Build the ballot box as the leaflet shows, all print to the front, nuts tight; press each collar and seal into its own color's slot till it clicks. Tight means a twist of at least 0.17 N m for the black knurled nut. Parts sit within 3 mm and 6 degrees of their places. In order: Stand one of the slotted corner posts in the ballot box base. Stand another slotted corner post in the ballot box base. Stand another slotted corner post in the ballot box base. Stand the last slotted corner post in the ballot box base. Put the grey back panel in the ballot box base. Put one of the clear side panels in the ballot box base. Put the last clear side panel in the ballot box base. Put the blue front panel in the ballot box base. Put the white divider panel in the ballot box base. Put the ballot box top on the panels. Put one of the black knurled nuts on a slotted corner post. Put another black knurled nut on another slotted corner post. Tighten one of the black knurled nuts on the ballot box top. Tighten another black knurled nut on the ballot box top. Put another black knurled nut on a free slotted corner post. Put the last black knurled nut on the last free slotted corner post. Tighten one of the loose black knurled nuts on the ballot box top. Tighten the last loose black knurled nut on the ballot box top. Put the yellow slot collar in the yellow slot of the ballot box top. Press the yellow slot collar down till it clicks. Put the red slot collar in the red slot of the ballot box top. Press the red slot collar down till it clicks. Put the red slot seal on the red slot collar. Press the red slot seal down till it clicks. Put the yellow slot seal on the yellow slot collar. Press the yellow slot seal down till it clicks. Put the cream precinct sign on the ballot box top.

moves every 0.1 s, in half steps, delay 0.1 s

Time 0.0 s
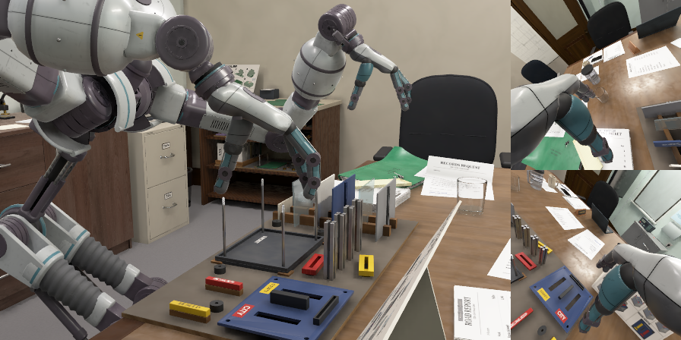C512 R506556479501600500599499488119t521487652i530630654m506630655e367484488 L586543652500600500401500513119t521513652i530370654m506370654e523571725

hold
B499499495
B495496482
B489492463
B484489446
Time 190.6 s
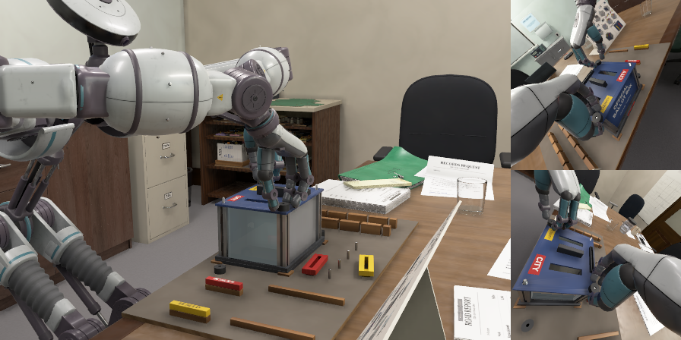C512 R516577537501600499571500571027t521534653i534581654m509582654e396518468 L505579594499600500446500584027t521466654i533418655m509419654e516519731

R502500499501412502500e569538517 L499498498502412499500e533470408
R503500501501404502500 L499500498502404499500
R503500501501396502500e596522537 L501502497502398499500e533464368
R503500501501392502500 L501500497504394498500e529466354
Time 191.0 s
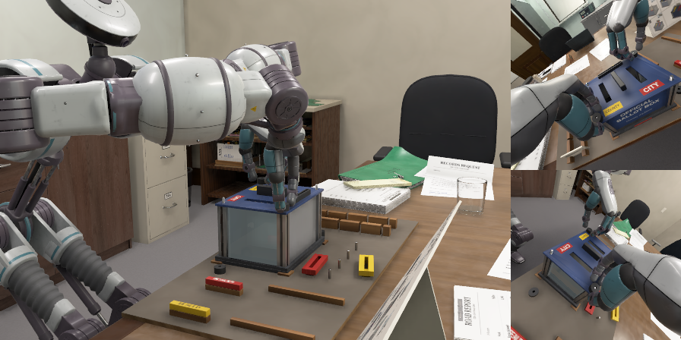C512 R516577536502600500507500600027t521534653i534581654m509582654e413527473 L505579594498600499404498528027t521466654i533418655m509419654e524513709

R501500502499392503500 L499498498504392498500e510426357
R501500502499402503500 L499498498505400497500e495408371
R499500503497438504500 L500498500504436496500e489428419
R501496502497474504500
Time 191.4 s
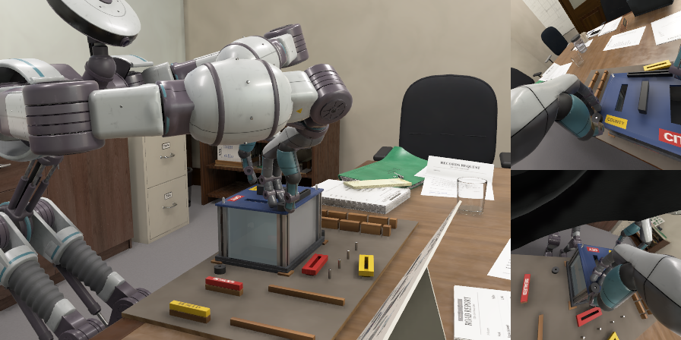C512 R516578536502600501447500585027t521534653i534581654m509582654e429528482 L505579594499600499406499465027t521466654i533418655m509419654e524500687

L499498503
hold
Rt500501500 Lt500499500i500501500
R501502497500502500500t500505500i500497500m500497500 Lt500495500i500505500m500503501
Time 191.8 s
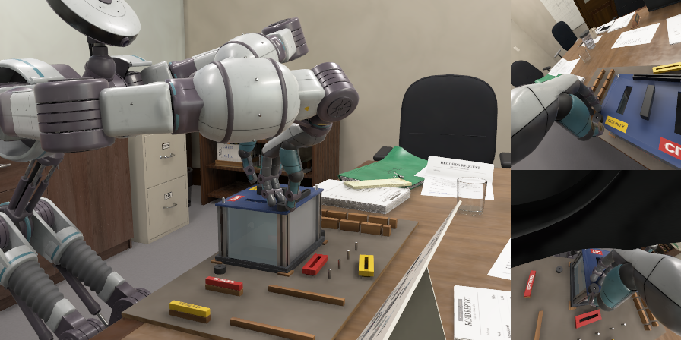C512 R516577537500600500445500583027t521534653i534581654m509582654e430528483 L505579594500600500407500464026t521465654i533419655m509419654e524499686

Rt500508500i500493500m500493500 Lt500494500i500508500m500507501
R500500500500504500500t500505500i500490500m500490500 L500500500500502500500t500494500i500506500m500510500
Rt500499500i500495500m500496500 L500500500500504500500t500500499i500506499m500506499
R500500500500504500500t500503499i500500499m500501500 L500500500500504500500t500496499i500503499m499501499
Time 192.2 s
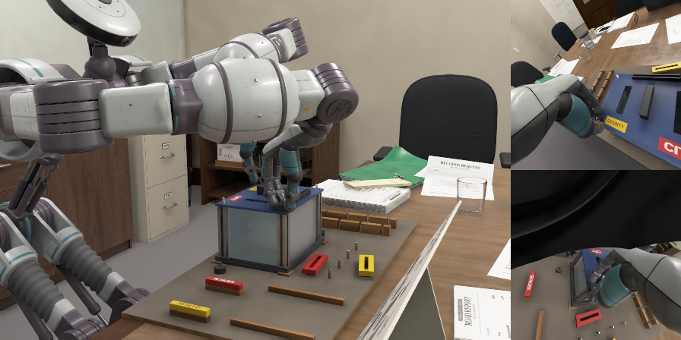C512 R516577537500600500446500584018t521537654i534575655m509575655e430528483 L505579594500600500406500465018t521463654i534424655m510425656e524499686

R500500500500504500500t501508498i499500499m500500499 L500500500500504500500t500492498i500504499m499502498
R500500500500528500500t501512497i499498499m500498498 L500500500501530502500t501488497i499504498m499504498
R498500501500568500500t501512497i499496499m500496498e440496465 L500500500501568502500t501488497i499505498e495510576
R498500501500598500500 L499500503500598500500
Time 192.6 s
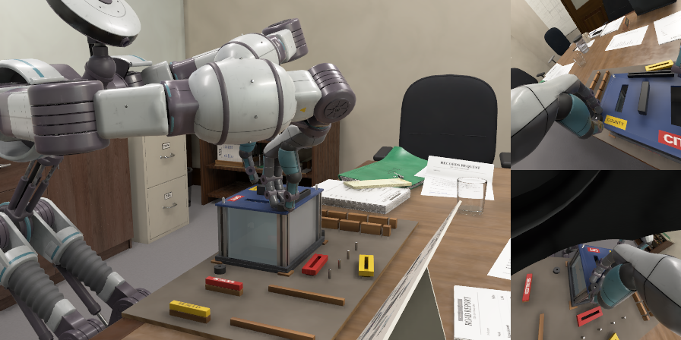C512 R516578536500600499466501594016t521539653i534576654m509576654e425528479 L505579594499600501401499486015t522461653i534426654m508425654e524500692

R496498502501608497500t501510498e397488448 L499498503497608499500e480526637
R498500501501606497500 L501498502497608499500
R498498501501604497500e402472464 L501498502496604502500e469542636
R499500503503596496500 L503500501496596502500e468538616
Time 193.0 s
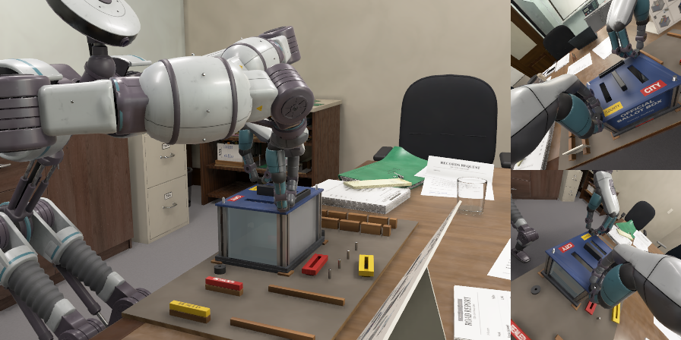C512 R516578536499600498538502592016t520540653i534576654m509576654e406524471 L505579594500600502417499556014t522460653i534426654m508425655e519506717

R499498503503586496500 L503498501496586502500e469524591
R499500503503578496500 L503498501496578502500e474520569
R501500502501576497500 L503498501496574502500t499491497
R501500502501572497500t503510497 L503498501496572502500e486520536
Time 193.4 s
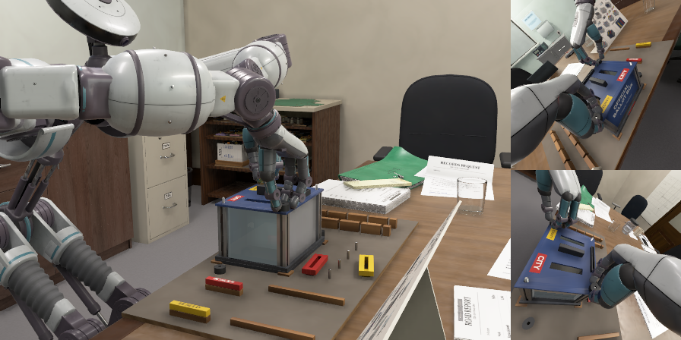C512 R516577536499600500582501557016t520539654i534575654m509576654e395516469 L505579594500600502461499592014t523460653i534426654m508425655e514510731

R499500503501570497500 L502498499496572502500
R499500503499570498500e495478503 L504498498498570501500
R501500502499572498500 L504498498499570503500e511536495
R502500504499572498500 L502498499499572503500
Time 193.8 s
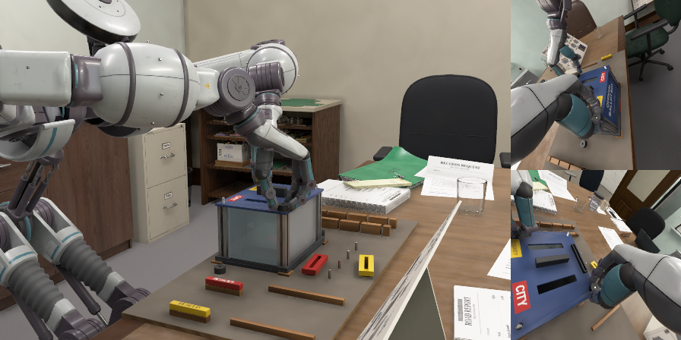C512 R516577537500600501599500511016t520540653i534576654m509577654e394511469 L505579594501600501509499600014t523460653i534426654m508425654e515515733

R502500504497576499500 L502498499499576503500t498490498
R501500502498582501500e551470522 L502498499501580502500e531530454
R501500502498586501500 L501498497501586502500
R503500501498594501500e585464541 L501498497501596502500e539524421
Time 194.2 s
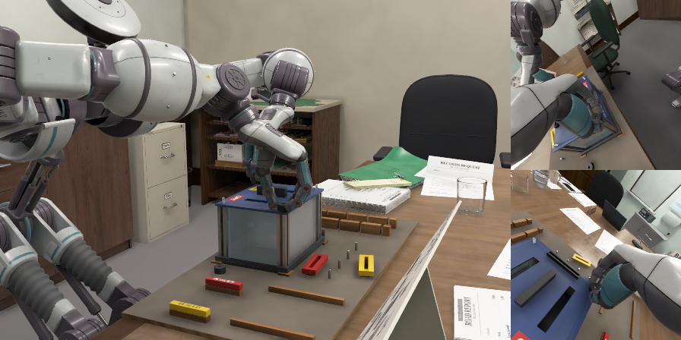C512 R516578537500600502590501457016t521540653i534576654m509577654e403506473 L505579595501600500560500580014t522460653i534426654m508425655e520522725

R503500501496602500500 L501500497501604502500
R503500501496608502500e609468562 L501500497503608501500e536512391
R503500501496604502500 L500500496503604501500
R501498502496572502500 L500498496503572501500e519498421
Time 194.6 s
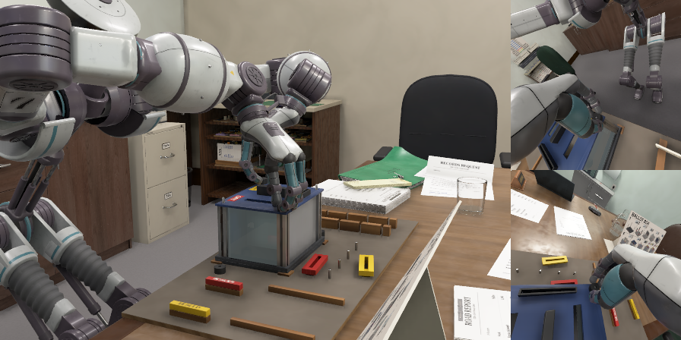C512 R516578537501600503540502408016t520539653i534575654m509576654e421501483 L505579594500600499598500520014t522460653i534426654m508425655e526526706

Rt504510498
R500498500 Lt497491497
hold
hold
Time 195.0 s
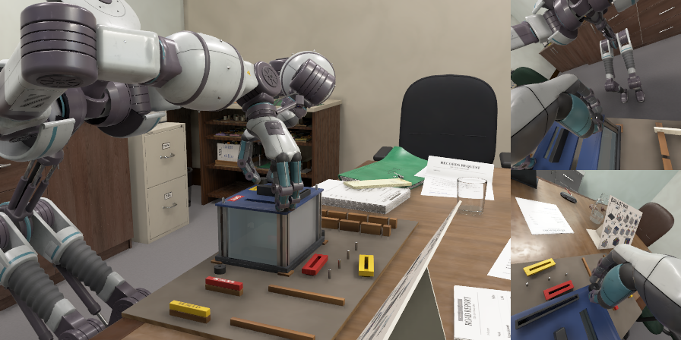C512 R516578537501600501527501404016t521540653i534576654m509577654e425501486 L505579594500600499600500507014t522460653i534426654m508425655e527526702

Rt502505499i500498499m500497499 Lt499495499i499503499m500502499
R502500499498498501500t500501500i500499500m500499500 L497498499500498500500t500499500i500501500m500501500
Rt500499500i500501500m500501500 Lt500501500i500499500m500499500
R500500500500496500500 L499498498500496500500
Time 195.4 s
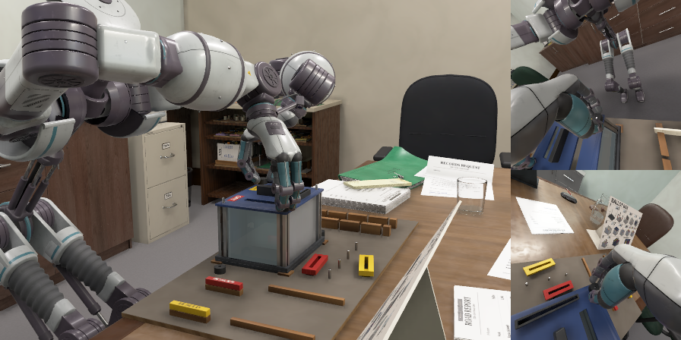C512 R516578537501600500528500404018t521538654i534576655m509577654e426501486 L505579594500600500600500507016t522462654i534425655m508425655e527525702

Rt501500500i500502500m500502500 L499500498500496500500t500500499i500498500m500498500
R499500498500496500500t501499500i500502500 L499500498500496500500t500501500i500498500
R500500500500496500500t501496500i500504500m500504500 L500500500500496500500t500504500i500495500m500495500
R500500500500490500500t500496499e492494497 L500500500500490500500t500505500i500494500m500495500
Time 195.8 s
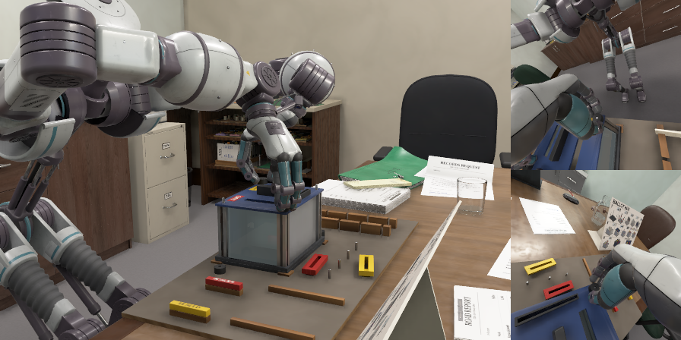C512 R516578537501600501531500405022t521536654i534579654m509579654e425501485 L505579594500600500599500510021t522463653i534422655m508422655e527525702

R500500500500456500500m500502500e460496477 L500500500500456500500t500503500i500496500
R499500498500418500500t500499500i500501500 L501500502500418500500
R495498498502396499500i500501500e400524442 L499500503500396500500e470488606
R496496500502394499500 L498498501498394501500t500499500
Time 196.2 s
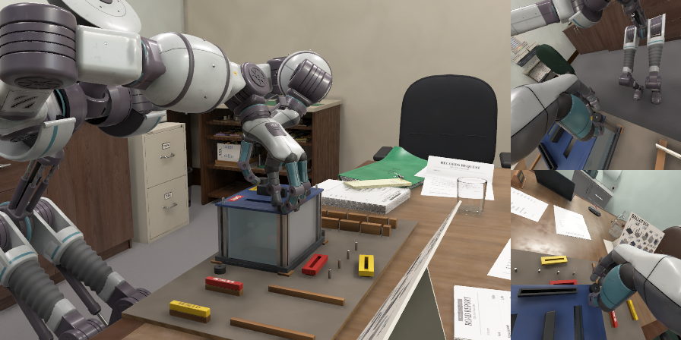C512 R516578537499600500570500429027t521534653i534581654m509581654e413503479 L505579594500600501584499554028t522467653i534418655m508418655e524524715

R497496499504400498500e405532453 L498496501496400500500e461472593
R501500497504408498500e417524463 L501498502496408500500
R501500497504414498500e431512474 L501498502496416500500
R501498497504422498500 L498500501497422499500
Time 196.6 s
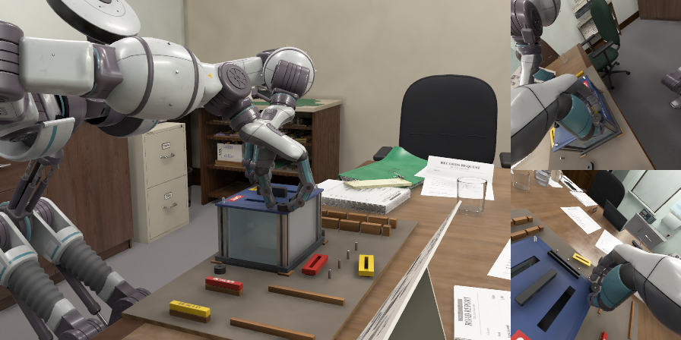C512 R516578537499600499599501487028t521534653i534582654m509581654e398507471 L505579594500600501534499594027t522466653i534418655m508418655e517518730

R501498497504428498500 L498498501497428499500
R501500497504430498500e479526488 L497500499497430499500
R501502497504430498500 L500500500497430499500e494494505
R502500499504430500500e503544492 L500500500499430498500e508524498
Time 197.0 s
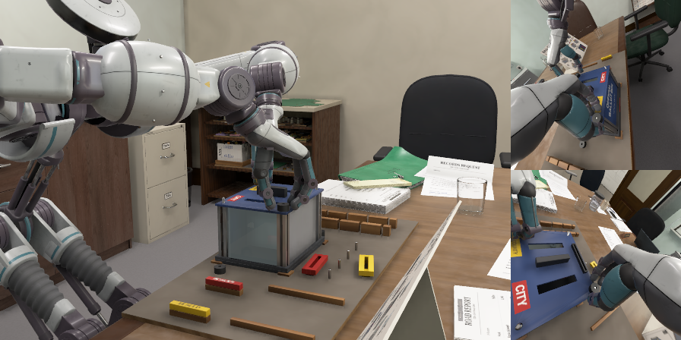C512 R516577537500600499593500536028t521534653i534582654m509581654e393511469 L505579594499600501485499599027t522466653i534418655m508418655e514514734

R502498499503430501500 L502498499499428498500e518542482
R502502499503426501500 L502502499499426498500
R503500501503424501500 L502500499499424498500
R500502500503418501500 L499500498501418497500e528474426
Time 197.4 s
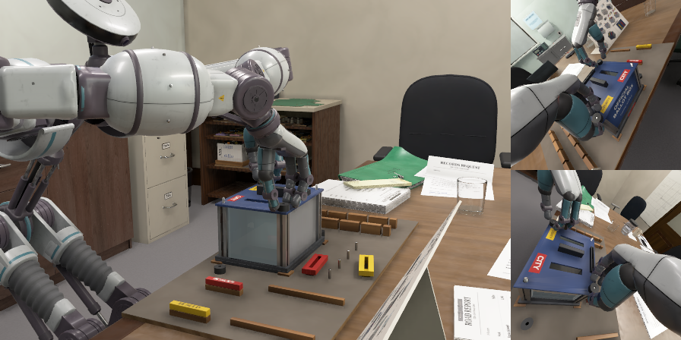C512 R516577537501600499564500577027t521534653i534582654m509581654e398521469 L505579594499600500438500579027t522466653i534418655m508418655e518518728

R500500500501410502500 L499500498502410499500
R502500499501402502500e586528529 L499500498502402499500e534458383
R503500501501396502500 L499498498502396499500
R503500501499392503500e604510549 L499498498504394498500e525458356
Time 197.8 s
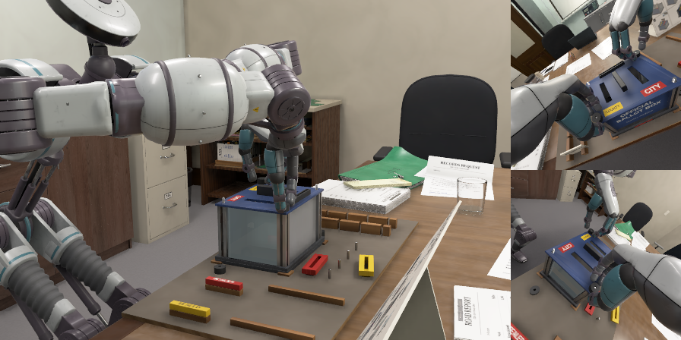C512 R516577536502600500504500600027t521534653i534582654m509581654e413527474 L505579594498600499403498524027t522466653i534418655m508418655e524512708

R501502502499392503500 L499500498504392498500e505420357
R502498504499408503500 L501498497505408497500e491408377
R499498503499446503500 L500496500505444497500
R501498502497480504500
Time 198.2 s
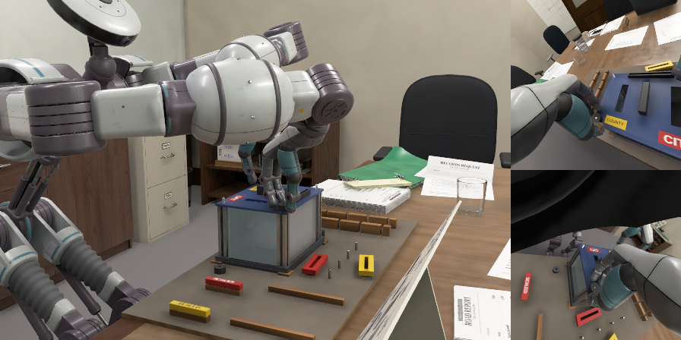C512 R516578536502600501446500584027t521534653i534582654m509581654e429528482 L505579594499600499407499464027t522466653i534418655m508418655e524499687

R501500502
hold
hold
hold
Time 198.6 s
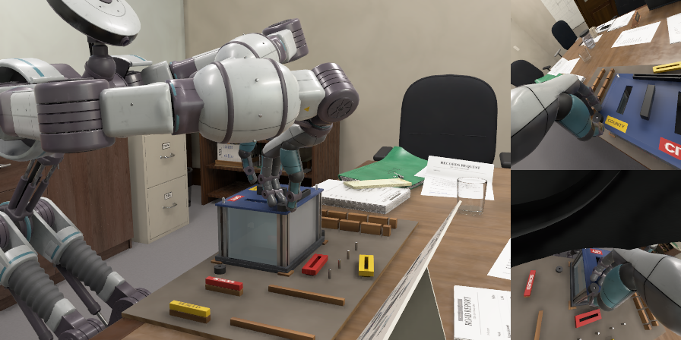C512 R516578537500600500445500583027t521534653i534582654m509581654e430528483 L505579594499600500407499463027t522466653i534418655m508418655e524499686

Rt500504500i500498500m500497500 L500500500500502500500t499497500i500503500m501504500
R500500500500502500500t500507500i500494500m500494500 Lt499493500i500506500m501507500
R500500500500504500500t500510500i500491500m500491500 L500500500500504500500t500490500i500509500
R500500500500504500500t500505500i500495500m500495500 Lt500498500i500505500m500506500
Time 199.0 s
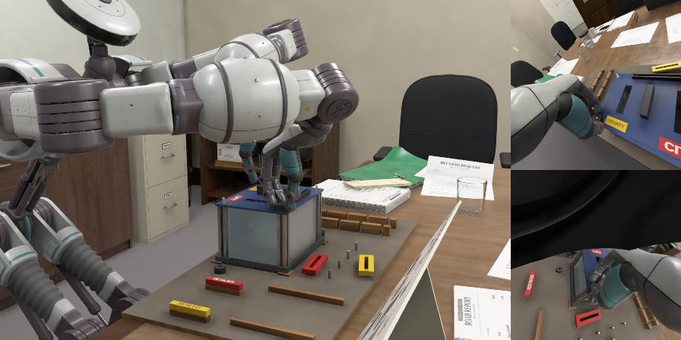C512 R516578536501600500446500584018t521538654i534577655m509576655e430528483 L505579594499600500406499465018t521462654i534423655m509423655e524499686

R500500500500504500500t500500499i500499500m500498500 L502500499500504500500t500498499i499501500m500502499
R500500500500510500500t501505498i499499499m500499499 L502500499500510500500t500494498i499502499m499504498
R500502500500544500500t501510497i499497498m499497498e461498475 L500500500500544500500t501490497i499503498m499504497e495498545
R497500499500582500500t501512497i499495499m499496498 L500500500500582500500t501487497i499504499m499505498
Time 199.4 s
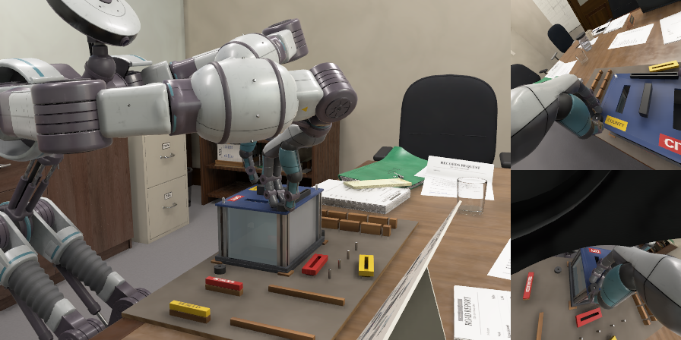C512 R516578536500600500457500590016t521539653i534576654m509575654e427528481 L505579594499600501403499477016t521462654i534425654m509425654e524499689

R496498500499604498500i499495499e403492448 L499498503499604498500t501488497e485518628
R498500501501608497500e396482451 L501498502497608499500
R498500501501606497500 L501498502497606499500
R498500501504602498500 L501500502496602502500i500505498e469548627
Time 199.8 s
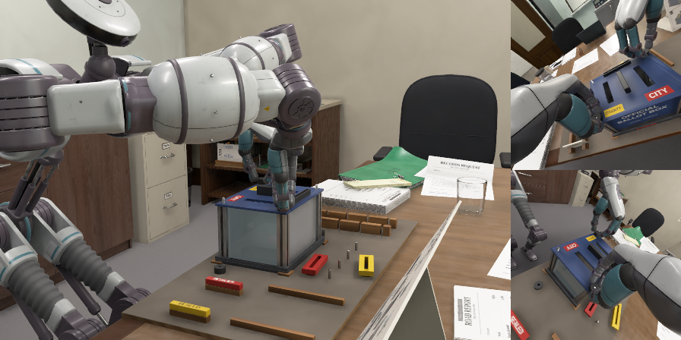C512 R516578536500600498519502598015t520540653i534576655m508575654e413526474 L505579594500600502408499539016t522461653i533424655m508425655e521502707

R498500501503592496500 L503500501496592502500e467532605
R498500501503582496500 L503498501496582502500e469516582
R498500501501576497500 L502498499496576502500
R499500503501574497500 L502498499496574502500
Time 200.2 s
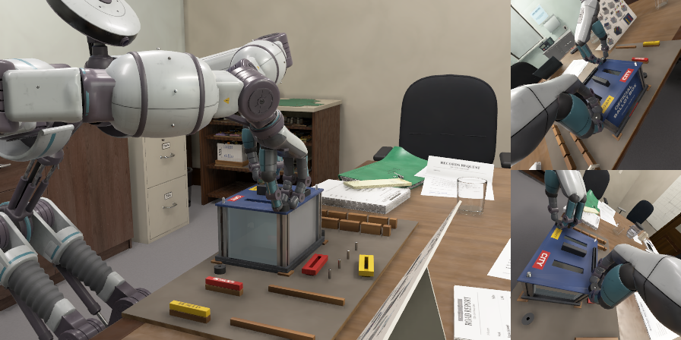C512 R516577536499600500577501563015t520540653i534576655m508575654e396517469 L505579594501600502454499589015t522460653i534425654m508425655e515509730

R499500503501572497500e477456503 L502498499496572502500e489518528
R499500503499570498500e491468504 L502498499498570501500t499490497i499503499
R499500503499570498500e504502500 L502498499499570503500e505532502
R501500502499572498500 L501498497499572503500
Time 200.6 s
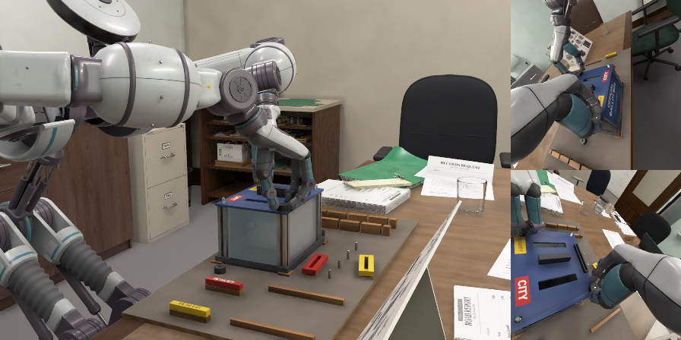C512 R516577537500600501598500519015t520540653i534576655m508575654e394513469 L505579595501600501502499600014t522460653i534425654m508425655e514513733

R501500502499572498500 L501500497499574503500
R500500504497576499500 L501498497499578503500
R502500504497582499500 L501498497501582502500e530532447
R502500504498590501500t503510498i499495498 L501498497501588502500t497490497i499504499m501504498e533522430
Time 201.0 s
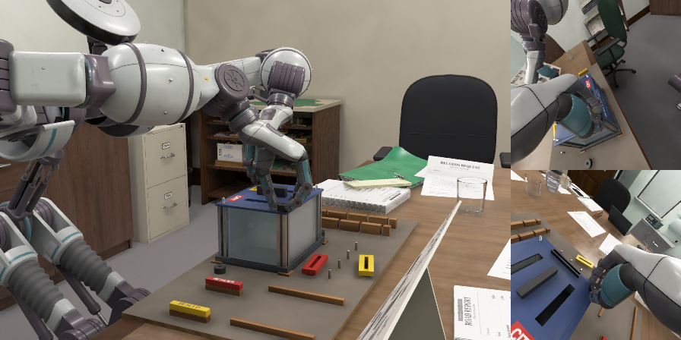C512 R516578537500600502594500466015t520540653i534576655m508575654e401511471 L505579595501600500553500585014t523460653i534425654m508426655e519521727

R501500502498598501500 L501498497501598502500
R501500502496606502500e607470554 L501498497501606502500e539520398
R503500501496608502500 L499500498503610501500
R503500501495594503500e594484556 L499500498503594501500e527504400
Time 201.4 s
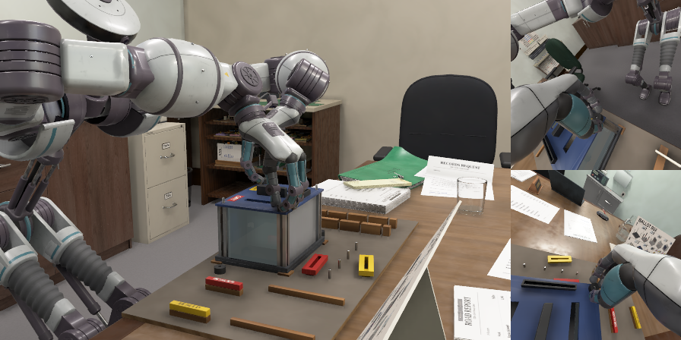C512 R516578537501600502557501418015t520540653i534576654m508575654e414507477 L505579594500600499592500539014t522459653i534424654m509426654e524525715

R501500502495556503500 L499500498503556501500
L497498499
Lt496492498i499506498m500502499
Rt505510497m500495498
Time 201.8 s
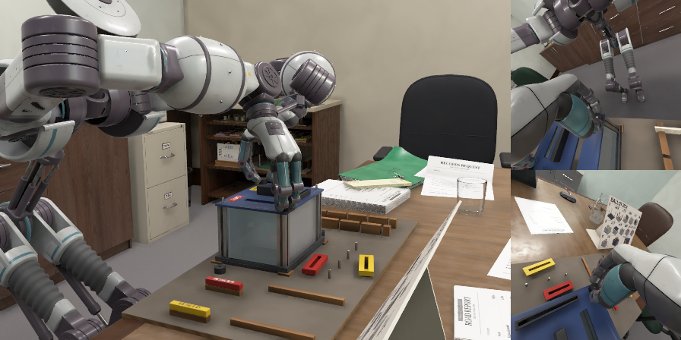C512 R516578537501600501527501404015t519540653i534576654m509575655e426505485 L505579594500600499600500507014t523459653i534424654m509426654e527525702

Rt505509498i499496499m500496498 Lt496493498i499505499
R500500500500498500500t502504499i500498499m500498499 Lt498497499i500502500m500501500
Rt499500500i500501500m499500500 L498500501500498500500t500500499i500499500m500499500
R502500499500498500500t500499500m500501500 Lt500501500
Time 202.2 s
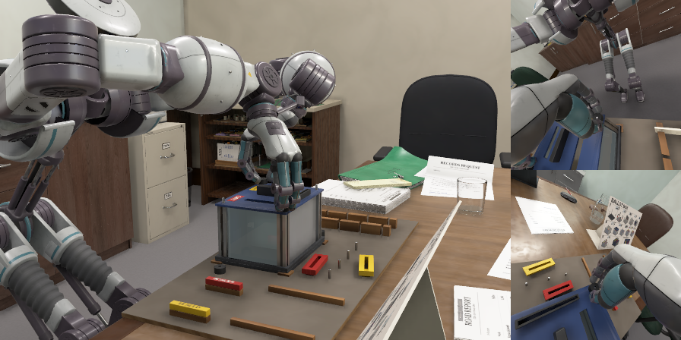C512 R516578537500600501528501404017t519539653i534576654m508576655e426505485 L505579594500600499600500507015t523461653i534424655m509426654e527525702

R502500499500498500500t500499500i500501500 L498500501500498500500i500498500
R500500500500496500500t501499500i500501500m500501500 L500500500500498500500m500498500
Rt501498500i500503500m500503500 L500500500500496500500t500501500i500497500m500497500
R500500500500496500500t501495500i500505500m500505500 L500500500500496500500t500504500i500496500m500494500
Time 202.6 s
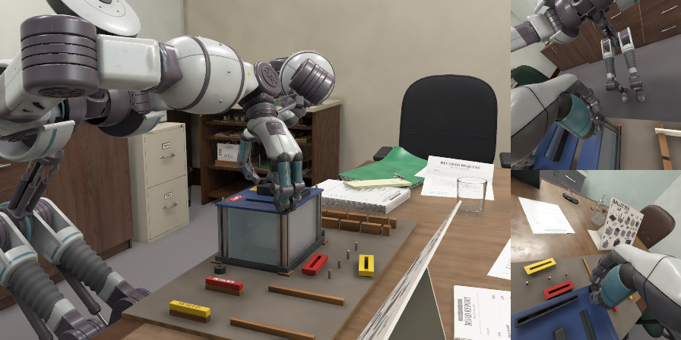C512 R516578537500600501530500405020t519537653i534578654m508578655e425505484 L505579594500600499600500509018t523462653i534422655m509424654e527525702

R500500500500494500500t502496500 L500500500500494500500
R499500498500464500500t502498500i500502500 L500500500500464500500m500497500
R499500498502426499500e431506460 L500500500500426500500t499501500m500498500e482492571
R497498499502402499500 L499500503500400500500
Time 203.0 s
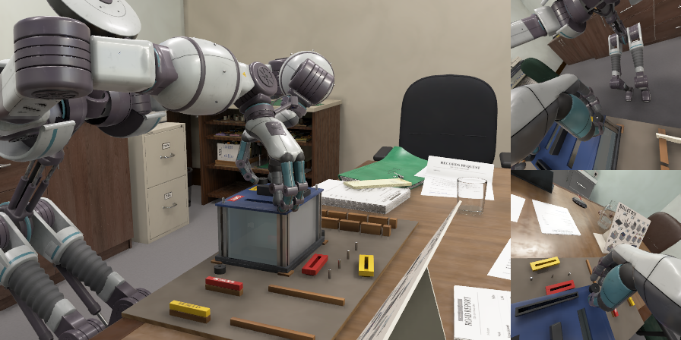C512 R516578537500600501552501415028t521534653i534582654m509582655e419506480 L505579594500600501594500533026t523466653i534419655m509419654e526525709

R496496500502396499500e398522447 L497498504498394501500e462478604
R497500499502398499500 L499498503496400502500
R499500498503404496500e413522463 L501498502496406500500e460470578
R501502497504412498500e429514473 L500500500497414499500
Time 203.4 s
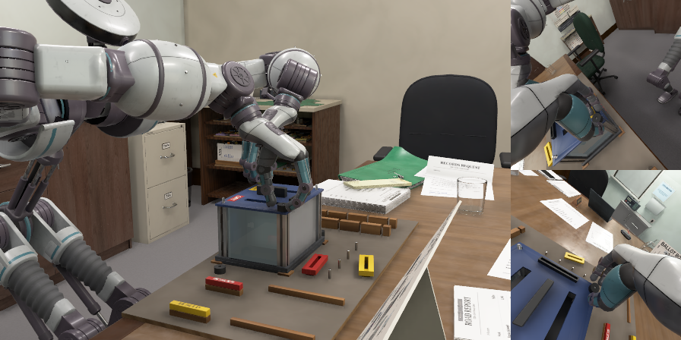C512 R516577537499600499592501461028t521534653i534582654m509582655e406509473 L505579594500600501557499582027t522466653i534419655m509418654e520521723

R501498497504422498500 L498498501497422499500
R499500498504426498500e462518485 L498496501496426500500
R499502498504428498500 L500498500497428499500
R501500497504430498500 L500500500497430499500e493496508
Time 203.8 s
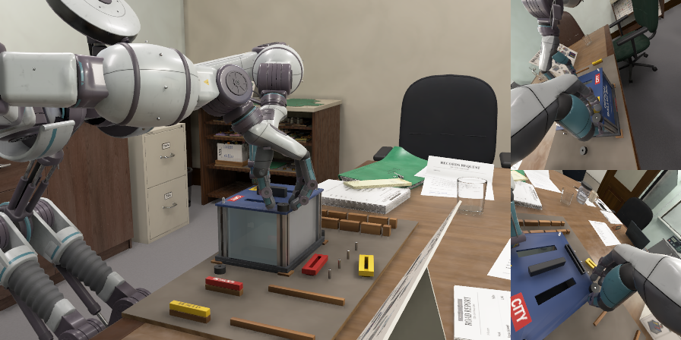C512 R516577537500600499598500522028t521534653i534582654m509582655e394513469 L505579594499600501500499600027t522466653i534419655m509418654e514514733

R502500499504430500500e503540492 L499500498499430498500e506528499
R504500498503428501500 L500500500499428498500e518556487
R502504499503426501500e515528499 L502500499499426498500e525566470
R502500499503424501500e538542506 L502500499499426498500e531566454
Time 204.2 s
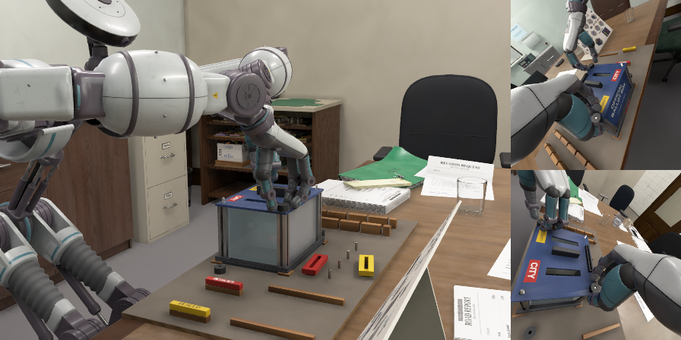C512 R516577536501600499576500566028t521534653i534582654m509582655e396520468 L505579594499600500452499588027t522466653i534419655m509418654e517522731

R502500499501418502500 L499500498499442498500e528560453
R502502499501412502500 L499502498501470497500
R503502501501404502500e583530528 L500506500e508522485
R502500504501398502500
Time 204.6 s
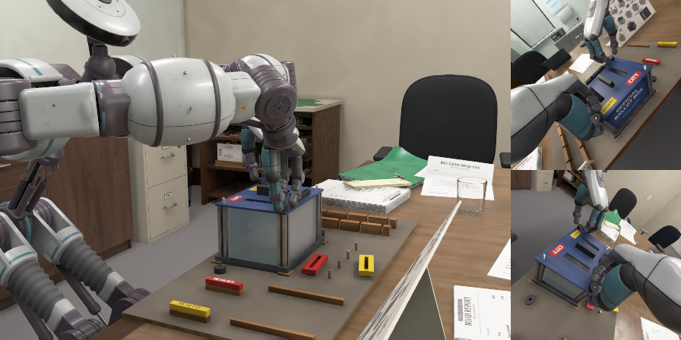C512 R516578536502600500525500597028t521534653i534582654m509582655e408528471 L505579594499600500431499572027t522466653i534419655m509418654e521530725

R502500504501412502500e586510538
R502504504499450503500
R500502500 L500500500
hold
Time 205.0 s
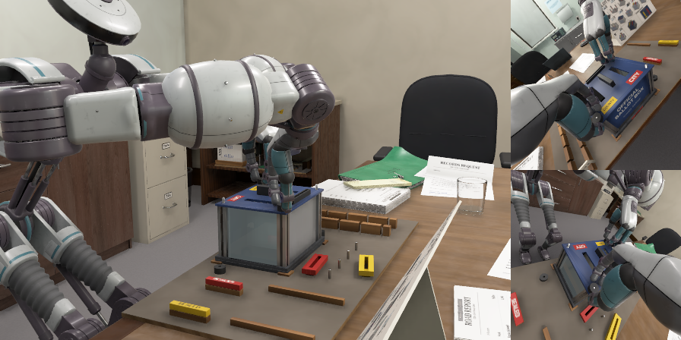C512 R516578536502600500485500599028t521534653i534582654m509582655e419530476 L505579594500600500431499573027t522466653i534419655m509418654e521531725

hold
hold
hold
hold
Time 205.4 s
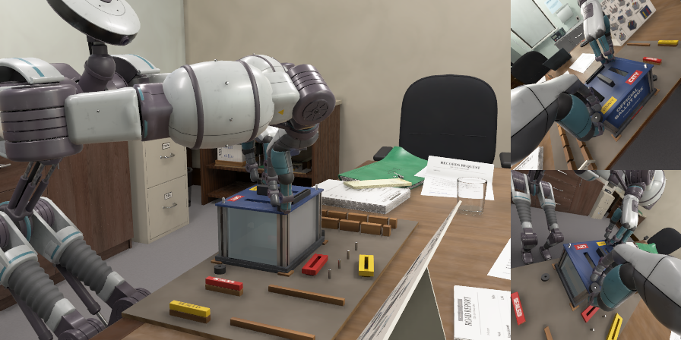C512 R516578536501600500485500599028t521534653i534582654m509582655e419530476 L505579594500600500431500573027t522466653i534419655m509418654e521531725

R500500500
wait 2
Rt500505500i500498501m501497500 Lt499496500i500503500m500502500
Rt500506500i500496501m501495500 Lt499495500i500505500m500504500
Rt500506500i500495500m500495500 Lt500495500i500505500
Rt500501500i500493500m500494500 Lt500495500i500505500m500504500
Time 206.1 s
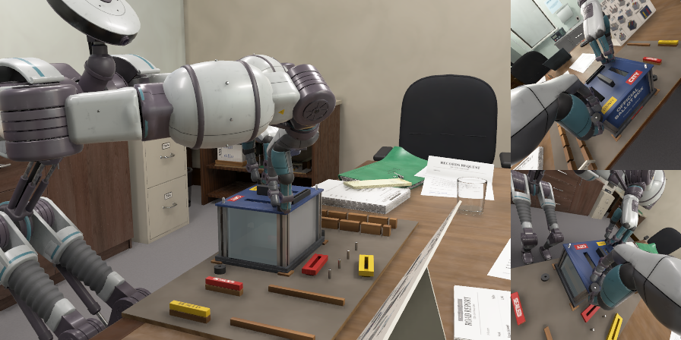C512 R516578536501600500485501599022t521537654i534580655m509579655e419530476 L505579594500600500431500573022t521463653i534421655m509420654e521531725

Ri500493500m500494500 Lt500501500i500505500m500504501
Ri500494500m500500499 Lt500501500i500505500m500504501
Rt501508498i499497499m500497498 Lt500493498i499503499m500501499
Rt502522494i498493497m499491496 Lt502479494i498508497m500506496
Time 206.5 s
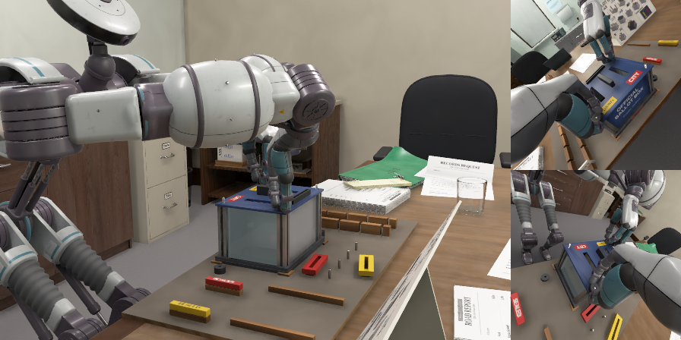C512 R516578537501600500485500599017t521537654i534574656m509576654e419529476 L505579594500600500431500573017t521462654i534426655m509424655e521531725

Rt503528491i498489495m499488495 Lt503467488i497513494m499512493
Ri498488495m499488495 Lt504464486i497516494m499514493
Ri498488495m499488495 Lm499514494
R500500500501502502500t503530489i497485495m499485494 L502498499500504500500i497517494
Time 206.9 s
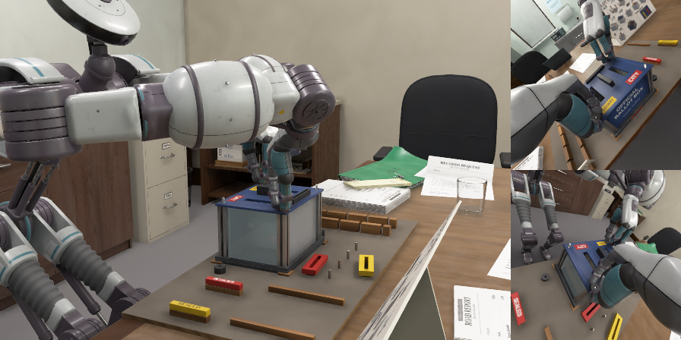C512 R516578536501600500486501599014t522540653i534574654m509575654e419530476 L505580594500600500431500572013t522459653i533426654m508425654e521531725

R500500500501526502500t503534487i497484494m499484493 L502498499500528500500
R500500500500556500500t503535486i497483494m499483493 L504498498500556500500
R498500501499574498500t504533487i497485494m499485493e431488469 L502498499500574500500
R500500500501578497500t505526491i497489496m499487494 L502498499498578501500
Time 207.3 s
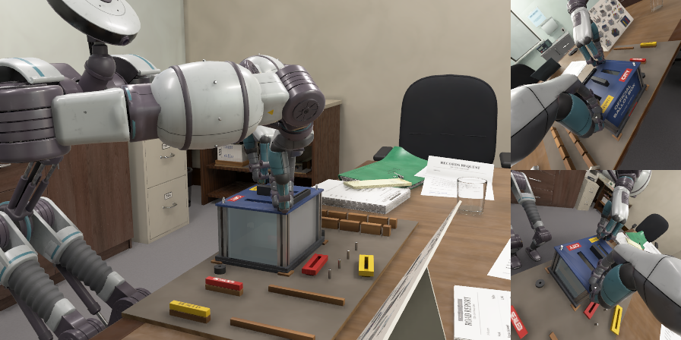C512 R516578536500600499517501598012t517541653i534571654m509575655e411529472 L505579594500600501457499590013t526459653i533425655m508427653e518533731

R501500502502578499500t508524491i497491496e432476475 L501498497498580501500t497466486i498519493e489508523
R502500499502578499500t510526491i497491497m499486494 L501498497498578501500
R502500499501578497500t512529489i497489496m499484493 L501498497499578503500t493468486m500510495
R502500499501578497500t513533487i497488495m498483492e453462490 L501498497501580502500
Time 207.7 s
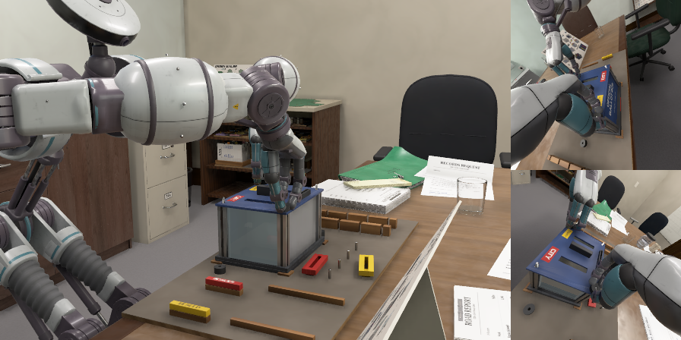C512 R516578537499600500560501580011t515541652i534570654m509575655e401525469 L505579595501600500503500600009t531457653i535425655m507429653e516534734

R502500499499576498500t514534486i497487494m498482491 L498498496501578502500t490470486i496520492
R502500499499572498500i497488495 L498498496501574502500t488471487
R503498496499552498500t517534487e487470502 L496498497501554502500
R503498496501526497500 Lt485472487i496522491m501506496
